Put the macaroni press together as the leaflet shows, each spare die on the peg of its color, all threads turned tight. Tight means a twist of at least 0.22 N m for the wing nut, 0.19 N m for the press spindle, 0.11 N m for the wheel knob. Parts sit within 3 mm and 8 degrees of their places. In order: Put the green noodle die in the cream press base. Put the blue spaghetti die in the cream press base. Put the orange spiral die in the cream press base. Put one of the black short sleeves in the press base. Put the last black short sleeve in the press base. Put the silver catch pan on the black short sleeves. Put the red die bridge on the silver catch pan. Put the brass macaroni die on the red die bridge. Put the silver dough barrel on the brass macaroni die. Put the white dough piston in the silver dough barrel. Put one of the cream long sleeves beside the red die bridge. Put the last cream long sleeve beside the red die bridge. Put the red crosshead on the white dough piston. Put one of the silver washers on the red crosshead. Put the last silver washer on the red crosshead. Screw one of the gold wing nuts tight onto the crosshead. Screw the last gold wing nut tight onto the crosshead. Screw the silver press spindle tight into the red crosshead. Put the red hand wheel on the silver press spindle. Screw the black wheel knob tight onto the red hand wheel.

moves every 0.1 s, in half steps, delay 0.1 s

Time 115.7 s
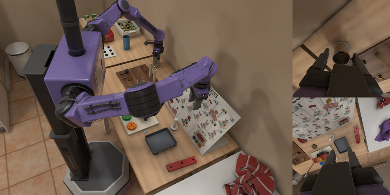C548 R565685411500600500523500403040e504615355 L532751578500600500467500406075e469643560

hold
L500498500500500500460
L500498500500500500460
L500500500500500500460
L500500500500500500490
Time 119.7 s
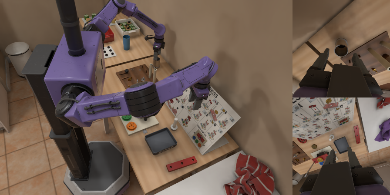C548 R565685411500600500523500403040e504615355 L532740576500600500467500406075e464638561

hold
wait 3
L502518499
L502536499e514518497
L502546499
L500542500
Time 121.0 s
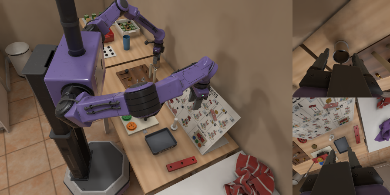C548 R564685411500600500523500403040e504615355 L532749576500600500467500406075e468642560

hold
L500504500
hold
hold
L500500500500500500460
L500500500500500500460
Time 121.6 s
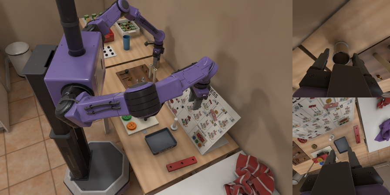C548 R564685411500600500523500403040e504615355 L532751576500600500467500406075e469643560

L500500500500500500460
L500500500500500500490
L500500500500500500490
L500500500500500500490
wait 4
L499472494
L500444482
L500414457
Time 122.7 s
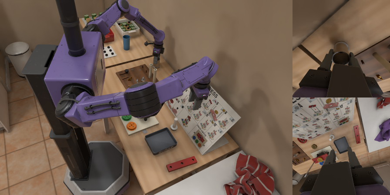C548 R565685411500600500523500403040e504615355 L532751576500600500467500406050e469643560

L499400433e449454510
L498390413500498500500
L498388404
L499388402
L499388402500498500500
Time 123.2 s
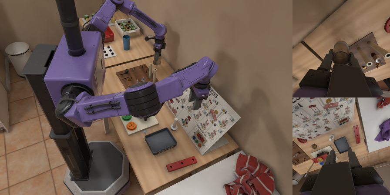C548 R564685411500600500523500403040e504615355 L532733564500600500468500405050e461634562

L496388401e478438484
L496388401e483436480
L496388401500498500500e488438477
L496388401
L498388400
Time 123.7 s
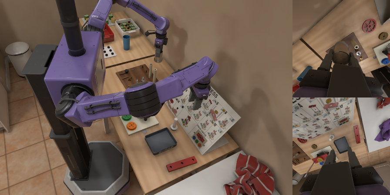C548 R565685411500600500523500403040e504615355 L532710544500600500469500405050e457622559

L498388400500498500500
L498388400e499436458
L498390400500498500500
L496390401498498501500
L498392404
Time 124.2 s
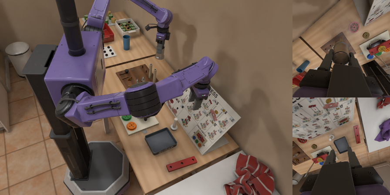C548 R565685411500600500523500403040e504615355 L532692527500600501470501405050e456609551

L496404414498498501500
L498420427
L499446451
L500470473
Le502500499
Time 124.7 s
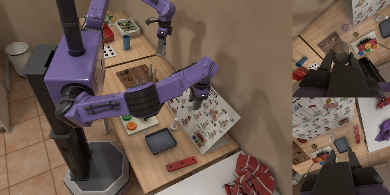C548 R565685411500600500523500403040e504615355 L531674511500600500471500404050e456599542

hold
hold
hold
B500500501
B497500511
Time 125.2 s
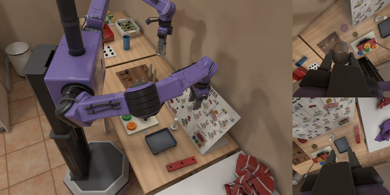C548 R565685412500600500523500403040e504615355 L532674511500600500471500404050e456599542

B492500528
R497498504 B487499548
L492496506 B484499560
B484499561
B486499552
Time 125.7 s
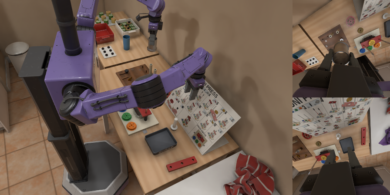C548 R561685430500600500536500407040e508615364 L515674524500600500484500401050e440599545

B490500536
B495500516
R507504492 L507498492
L506498495
hold
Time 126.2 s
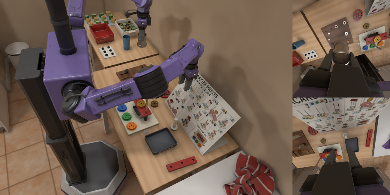C548 R557685441500600500543500410040e511615373 L503673531500600500492500400050e423599546

hold
hold
hold
hold
hold
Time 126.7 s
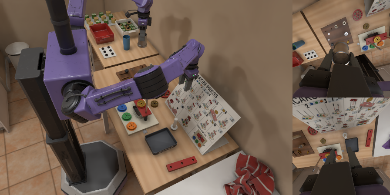C548 R557685441500600500543500410040e511615373 L504673531500600500492500400050e423599545

hold
hold
R497504499 L500500496
R496530493 L517512476
R497564486 L537528449
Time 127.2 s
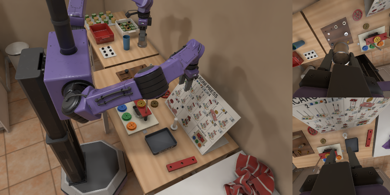C548 R557685441500600500543500410040e511615373 L504674531500600500492500400050e423599545

R495602478 L561546421
R497626472e523546484 L576560403e609494458
R495640469e525554483 L583568390e620502449
R493646470e527562486 L582572384
R492646471e523562493 L570574378
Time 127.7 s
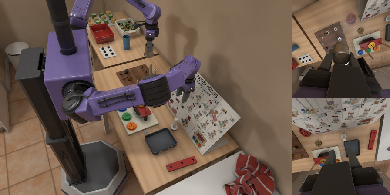C548 R557706437500600500543500410040e514621371 L516683516499600500492500400050e439598539

R490642471e521562498 L557576374
R490626476e518558500 L534580370
R493604481 L512580366
R495568489 L483580367
L460578370
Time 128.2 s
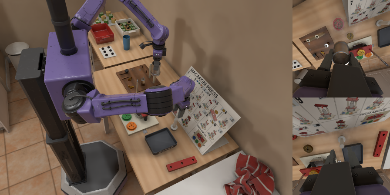C548 R555731432499600500543500410040e518632370 L525699492500600500492500400050e459601526

L440576374
L426572378
L419570382e530500415
L418570389
L432566407
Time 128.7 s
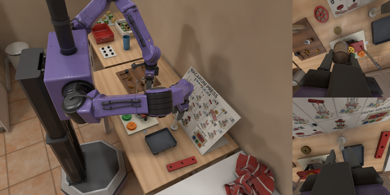C548 R555733432500600500543500410040e518634371 L513714468500600500492500400050e467601510

L447560433
L469542462
hold
hold
hold
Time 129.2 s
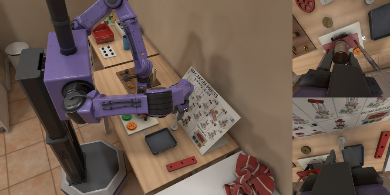C548 R555734432500600500543500410040e518634371 L505723457500600500492500400050e471603497

hold
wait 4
L500500500
L500502500
L500506500
L500508500
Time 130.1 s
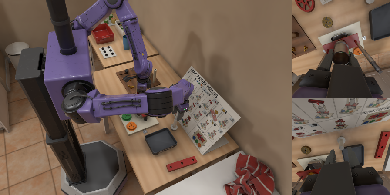C548 R555733432500600500543500410040e518634371 L505724457500600500492500400050e472603497

L500510500
L498510501
L498512501
L498512501
L500498500
